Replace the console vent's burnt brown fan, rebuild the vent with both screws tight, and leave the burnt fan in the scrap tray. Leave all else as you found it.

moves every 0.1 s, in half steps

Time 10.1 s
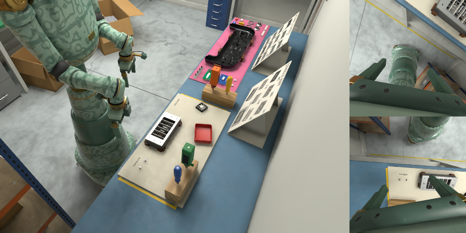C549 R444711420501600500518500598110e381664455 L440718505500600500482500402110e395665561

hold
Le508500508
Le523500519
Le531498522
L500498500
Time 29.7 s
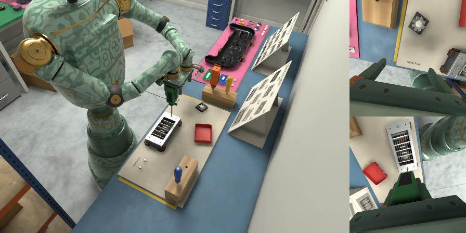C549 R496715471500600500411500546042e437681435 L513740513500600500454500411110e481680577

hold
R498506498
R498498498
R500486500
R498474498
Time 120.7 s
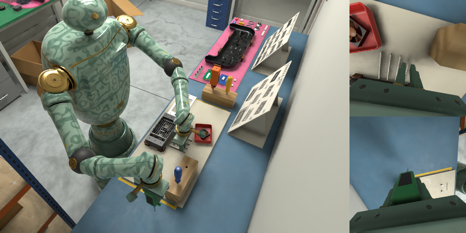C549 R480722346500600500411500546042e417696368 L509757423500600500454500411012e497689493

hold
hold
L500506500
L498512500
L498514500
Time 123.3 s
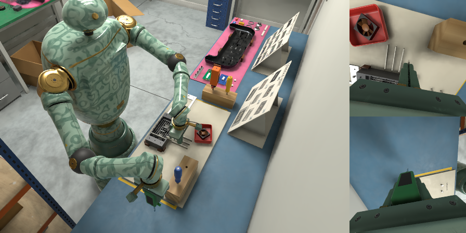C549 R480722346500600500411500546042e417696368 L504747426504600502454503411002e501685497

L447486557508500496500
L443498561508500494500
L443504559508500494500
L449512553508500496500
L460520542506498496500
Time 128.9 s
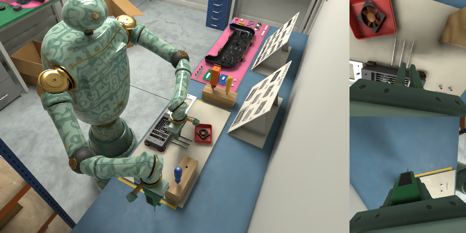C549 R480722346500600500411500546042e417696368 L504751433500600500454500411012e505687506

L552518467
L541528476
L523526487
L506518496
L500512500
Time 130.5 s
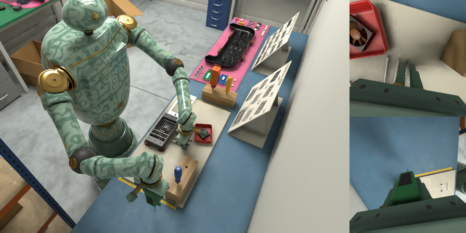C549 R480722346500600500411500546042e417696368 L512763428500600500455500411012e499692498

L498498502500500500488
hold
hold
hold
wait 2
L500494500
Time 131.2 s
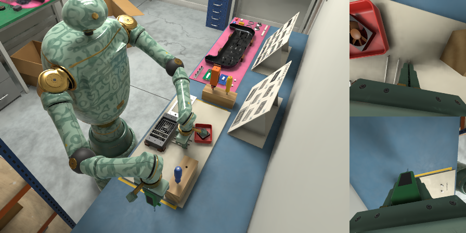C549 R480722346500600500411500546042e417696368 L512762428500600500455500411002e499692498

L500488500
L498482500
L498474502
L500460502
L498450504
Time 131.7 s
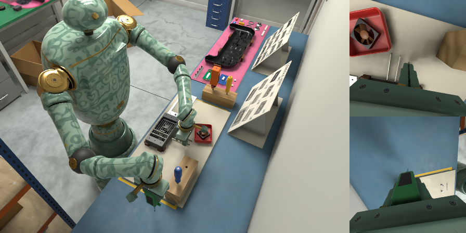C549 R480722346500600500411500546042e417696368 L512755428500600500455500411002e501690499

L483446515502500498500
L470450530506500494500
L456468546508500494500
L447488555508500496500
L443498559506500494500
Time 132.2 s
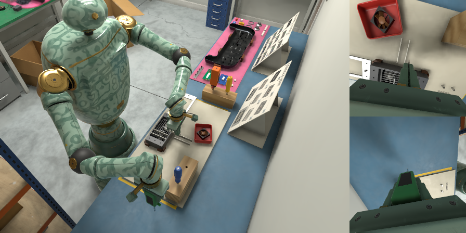C549 R480722346500600500411500546042e417696368 L501746438506600504455506411002e507684507

L443502557508500494500
L449512551508500496500
L458520542508500496500
L477518525
L491512511
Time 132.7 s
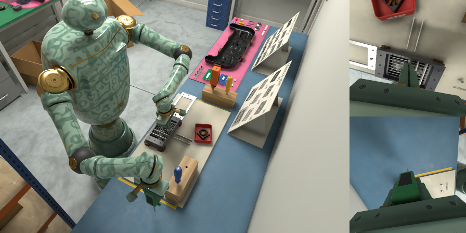C549 R480722346500600500411500546042e417696368 L491750449510599509455512411002e509683512

hold
hold
L500500500
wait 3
L500504500
L502508500
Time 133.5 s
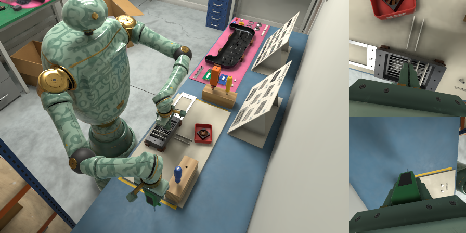C549 R480722346500600500411500546042e417696368 L491751449510599509455512411002e508684512

L500506500500496500500
L498502500500494500500
L498502500498492498500
L498502500498492498500
L498504502500496500500
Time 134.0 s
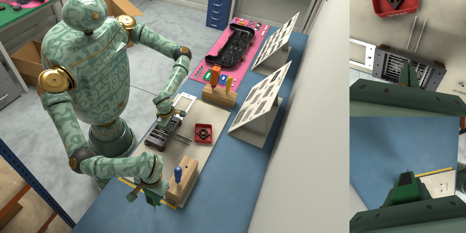C549 R480722346500600500411500546042e417696368 L491752449510599509460512409002e508685511

L494504502500500502500
L494504502500502502500
L496502500500504502500
L496502498500504504500
L496502498500506504500
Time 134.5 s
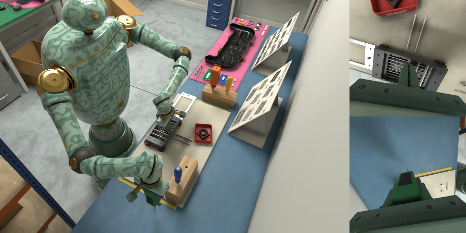C549 R480722346500600500411500546042e417696368 L491753449509599509457512410002e508685511

L496502496502508502500
L496504496500506502500
L500504500490502509500
L502502504485498515500
L502502504489498511500
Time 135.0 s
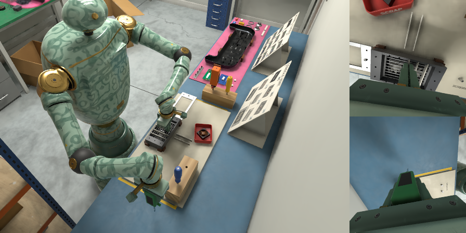C549 R480722346500600500411500546042e417696368 L491753448502600504454505411002e509688515

L502500502
hold
hold
L500504502498500500500
L500510502496500502500
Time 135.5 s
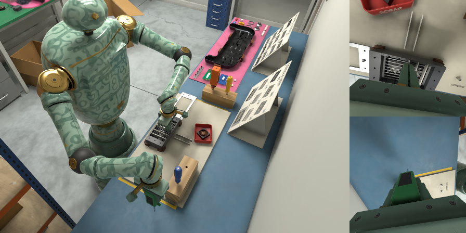C549 R480722346500600500411500546042e417696368 L491754448501600501454502411002e509689517

L500512502
L500510502
L500506502
L500504502
hold
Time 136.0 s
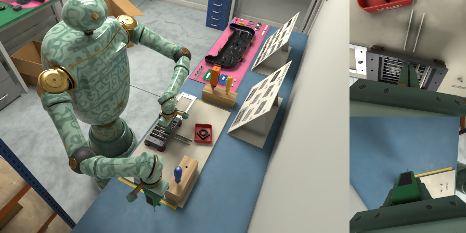C549 R480722346500600500411500546042e417696368 L491756448500600500454500411002e508691518

hold
L500500500500500500510
hold
hold
hold
L498498502
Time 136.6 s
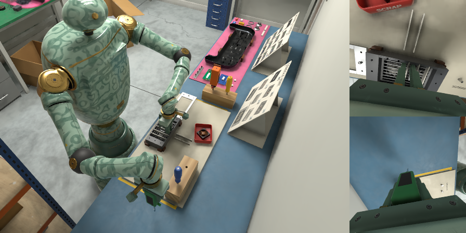C549 R480722346500600500411500546042e417696368 L491757448500600500454500411012e508691518

L498494502
L498490502
L498486500
L502482498
L519478487
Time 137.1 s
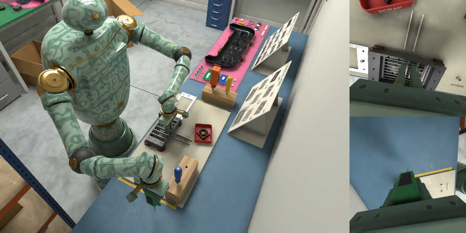C549 R480722346500600500411500546042e417696368 L491754448500600500454500411012e509689518

L541476476
L552484469
L558492465
L560498463
L558502465
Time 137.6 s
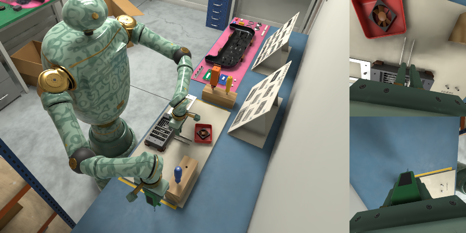C549 R480722346500600500411500546042e417696368 L506751440499600501454500411012e508686511

L552516467
L541528474
L523526487
L506518498498500498500
L500512502
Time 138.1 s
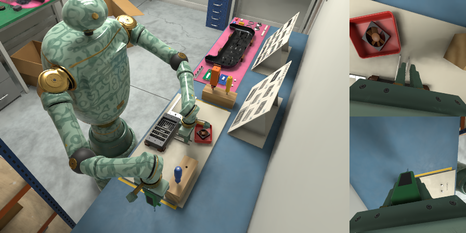C549 R480722346500600500411500546042e417696368 L515756434500600500454500411012e504689505

L500508502
L500504500
hold
hold
hold
L498506500
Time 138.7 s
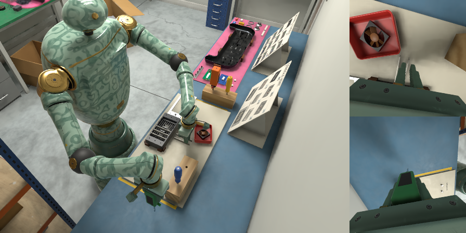C549 R480722346500600500411500546042e417696368 L515757434500600500454500411012e504690505

L498512500
L498514500
L500514500
L500514500
L498512500
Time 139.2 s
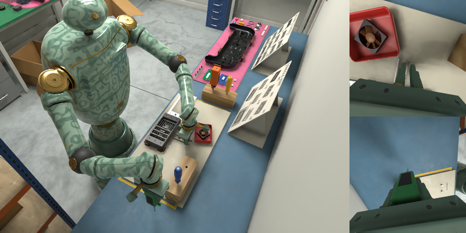C549 R480722346500600500411500546042e417696368 L515761434500600500454500411012e502692504

L498506500
hold
hold
L498500502500500500488
hold
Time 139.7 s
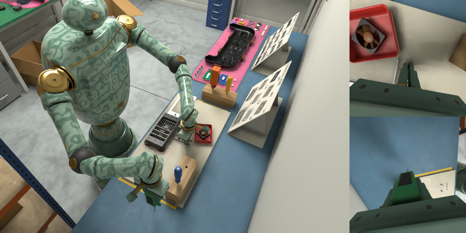C549 R480722346500600500411500546042e417696368 L515763434500600500454500411002e502692504

L500498500
L500498500
hold
hold
L498494502
L498488500
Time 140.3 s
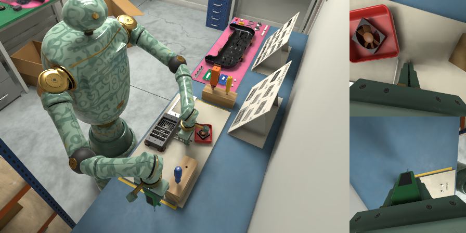C549 R480722346500600500411500546042e417696368 L515762434500600500454500411002e502692504

L500482500
L500474500
L500460502
L496450504
L485448517502500498500
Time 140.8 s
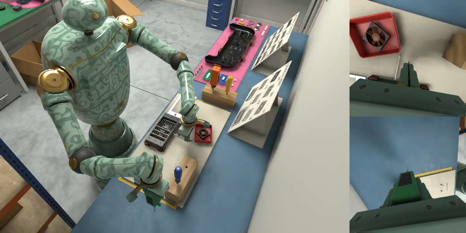C549 R480722346500600500411500546042e417696368 L514754434500600500454500411002e505688505

L470452532506500494500
L456468546508500494500
L447486555508500496500
L445498559506500496500
L443502559506498494500
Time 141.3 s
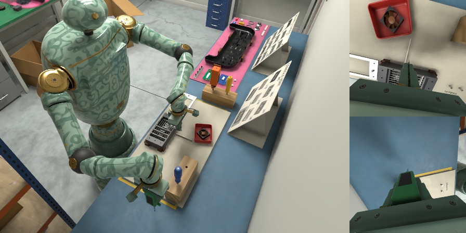C549 R480722346500600500411500546042e417696368 L503746446506600504455507411002e510683515

L449512553508498494500e505504522
L460520542508500496500
L477518523
L492512508502500498500
hold
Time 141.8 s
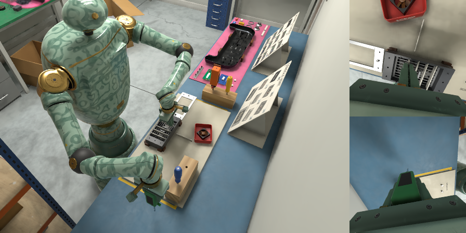C549 R480722346500600500411500546042e417696368 L495750454510599508455512411002e510684518

L498500500500500500500
L498498500
hold
hold
L500504500
L500510500
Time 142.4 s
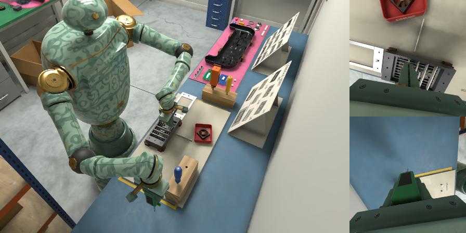C549 R480722346500600500411500546042e417696368 L494751454510599509455512411002e510685518

L498508500500496500500
L498502500500494500500
L498502500498492500500
L498502500498492500500
L496502500500496500500
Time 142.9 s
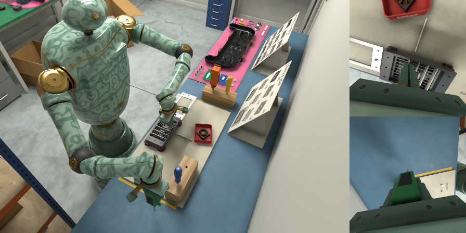C549 R480722346500600500411500546042e417696368 L494752454509599509460512409002e510685518

L494502500500500500500
L494502500500502502500
L494502500500502504500
L494502498500504502500
L494502498500506502500
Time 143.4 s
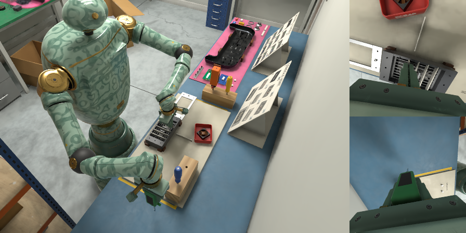C549 R480722346500600500411500546042e417696368 L494753454509599510457512410002e510685517

L494502496500506504500
L494502496498506504500
L498504500492502508500
L502504504485498513500
L502502504489498511500
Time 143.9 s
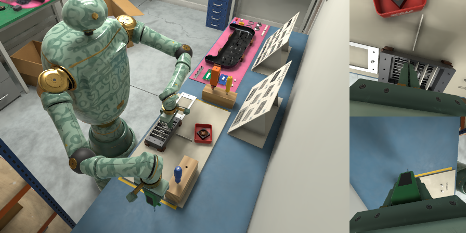C549 R480722346500600500411500546042e417696368 L494754454502600503455503411002e510688521

hold
hold
L500504500498500500500
L500510500494500502500
L500512502
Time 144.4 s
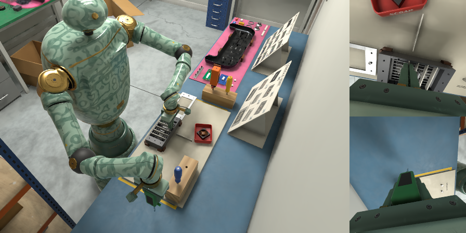C549 R480722346500600500411500546042e417696368 L494755454500600500455500411002e510690524

L498510502
L498506500
hold
L500500502
hold
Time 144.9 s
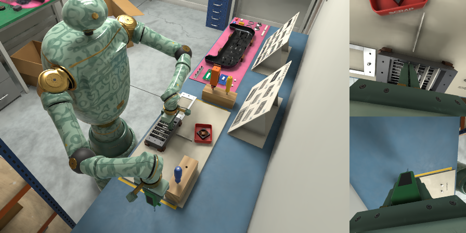C549 R480722346500600500411500546042e417696368 L494756454500600500455500411002e510691524

hold
L498500500500500500510
hold
hold
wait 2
L500494502
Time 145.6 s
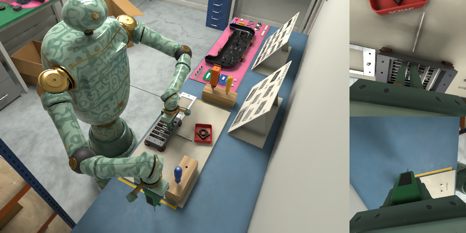C549 R480722346500600500411500546042e417696368 L494757454500600500454500411012e509691524

L500490502
L498486500
L502482498
L519478489
L541476476
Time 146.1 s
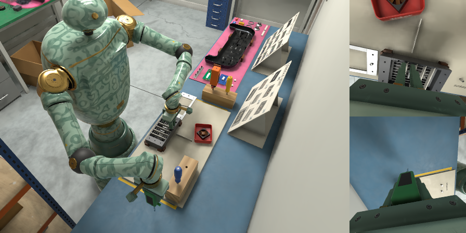C549 R480722346500600500411500546042e417696368 L497752452500600500454500411012e510688523

L554482467
L558492465
L558500465
L558504465
L550516469
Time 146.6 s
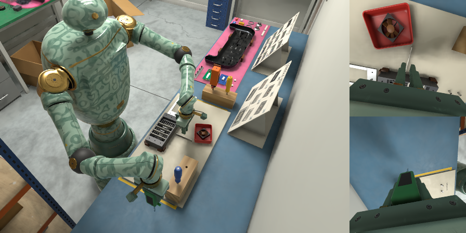C549 R480722346500600500411500546042e417696368 L513752443499600500455500411012e509687515

L541526476
L523526487
L508520496
L500512500
L498508502
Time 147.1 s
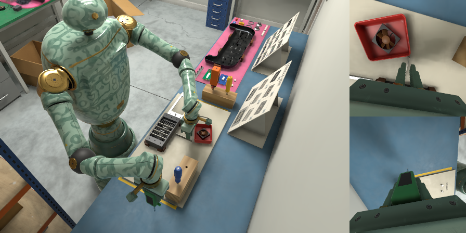C549 R480722346500600500411500546042e417696368 L518757440500600500454500411012e506690510

hold
hold
hold
L500506500
L500512500
L498514500
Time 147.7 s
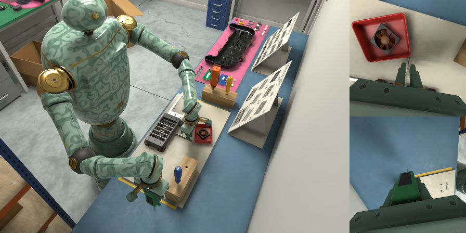C549 R480722346500600500411500546042e417696368 L518759440500600500455500411012e506691510

L498514500500502500500
L500514500
L500512500
hold
hold
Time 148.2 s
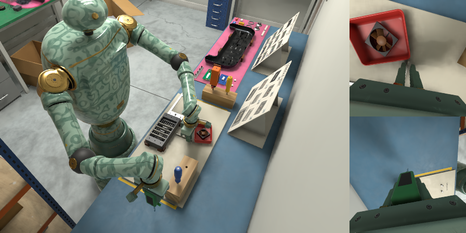C549 R480722346500600500411500546042e417696368 L518762440500600500454500411012e505693510

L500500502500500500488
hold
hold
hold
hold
